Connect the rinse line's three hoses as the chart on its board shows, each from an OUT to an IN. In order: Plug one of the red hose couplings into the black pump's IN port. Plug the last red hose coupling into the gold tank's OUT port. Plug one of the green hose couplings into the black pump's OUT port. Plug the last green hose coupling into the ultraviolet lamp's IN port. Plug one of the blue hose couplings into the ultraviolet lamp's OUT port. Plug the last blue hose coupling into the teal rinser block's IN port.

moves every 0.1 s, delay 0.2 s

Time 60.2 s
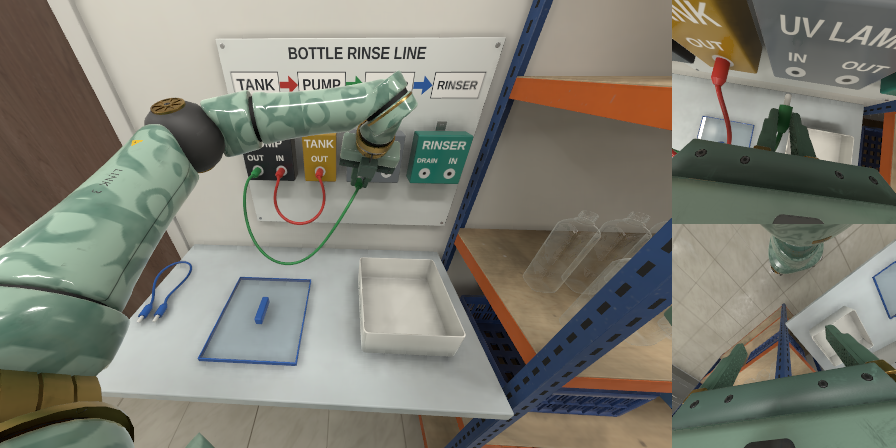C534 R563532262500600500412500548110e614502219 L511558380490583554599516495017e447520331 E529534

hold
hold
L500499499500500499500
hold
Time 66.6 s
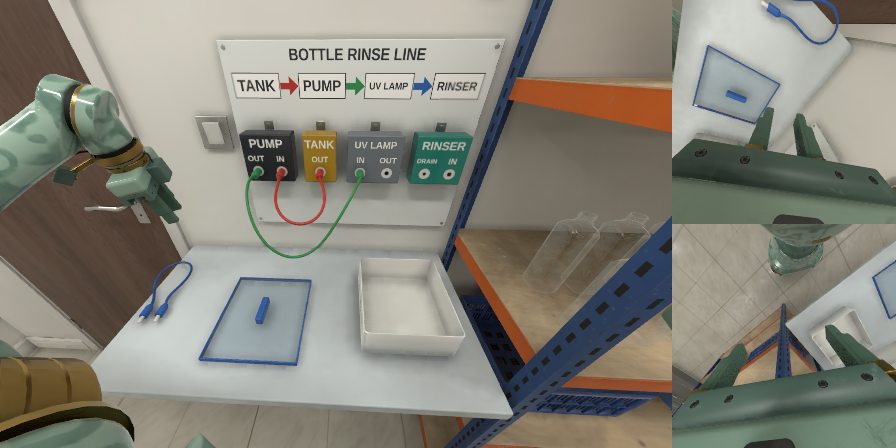C534 R563533262500600501412500548110e614502219 L407569356508597524465480592029e373548288 E529534

L454538501483475498500
L456540501481475500500
L459542500480475503500
L463545500481475505500
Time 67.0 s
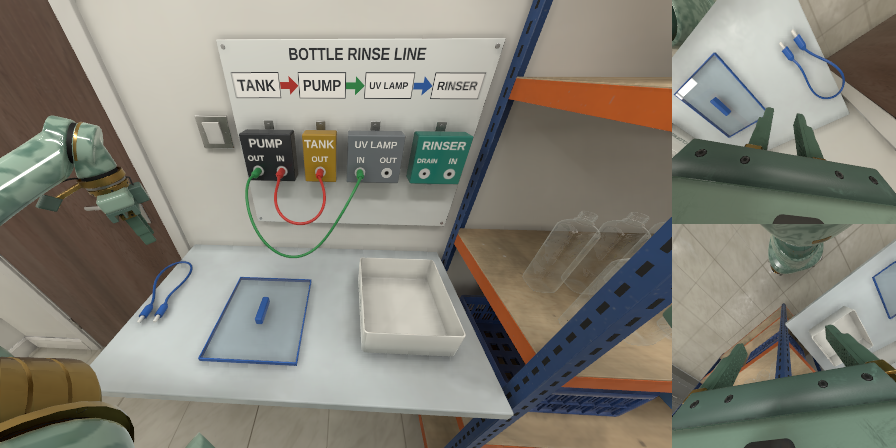C534 R563533262500600501412500548110e614502219 L386585356510599503432505573029e372550285 E529534

L472545499482475507500
L481544497482475509500
L493542495483475510500
L506538493486476511500
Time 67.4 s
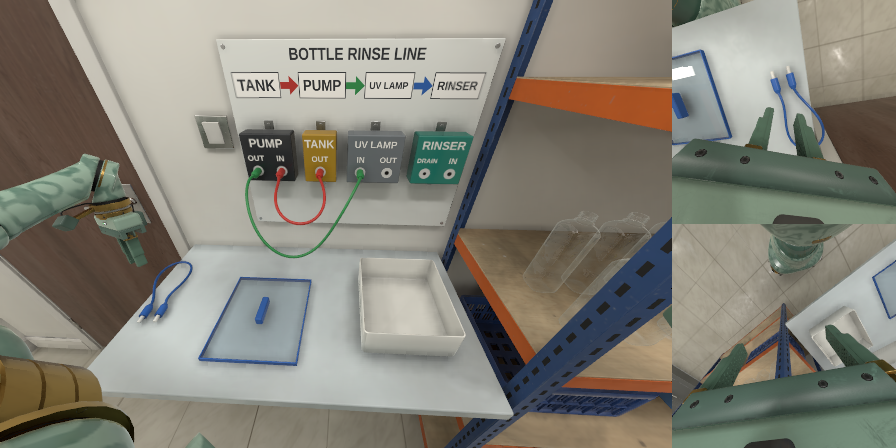C534 R563532262500600501412500548110e614502219 L373602355508598480411516543029e376546295 E529534

L516531491489478510500
L520523490491481509500
L517513493494487506500
L510505497497494503500
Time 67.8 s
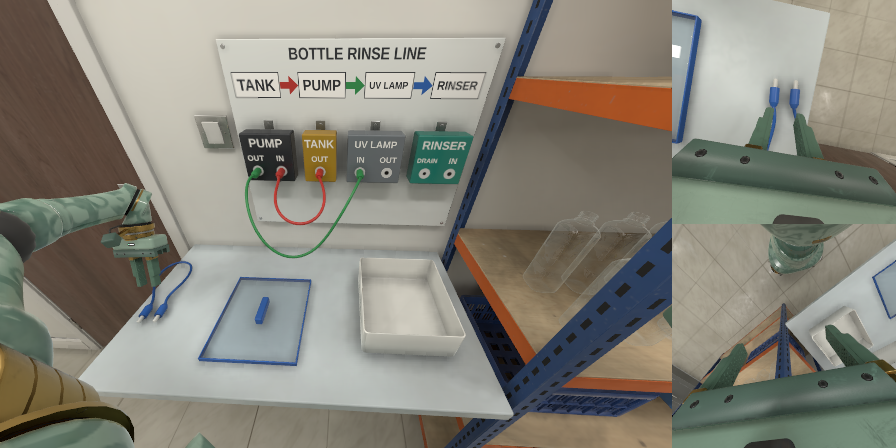C534 R563533262500600501412500548110e614502219 L375620352505591459400506502029e384546307 E529534

L503501499
hold
hold
hold
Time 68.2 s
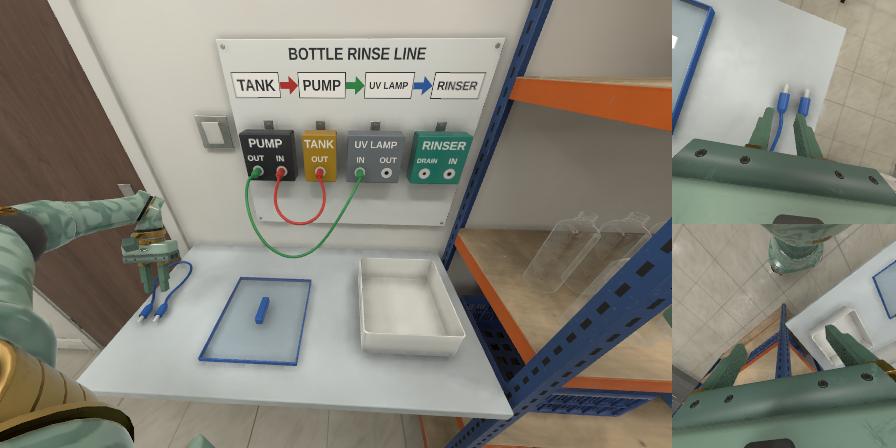C534 R563533262500600500412500548110e614502219 L379623350505589455400502493029e386547309 E529534

L500499500500499500500
hold
hold
L502507496
